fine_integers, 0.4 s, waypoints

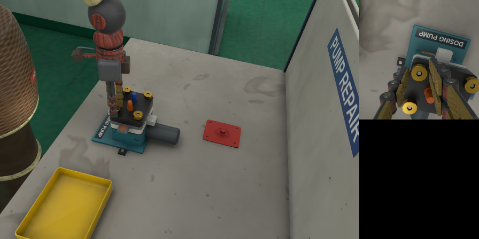R 477 -217 150, 0 1 -100, 8 100 1, 34. Camera 525 -852 737, 16 69 -71, 99 -13 10
47728,-21667,14968,-1216,-31366,-84,3384

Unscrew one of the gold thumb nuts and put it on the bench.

47729,-21666,15168,-1217,-31385,-63,1388
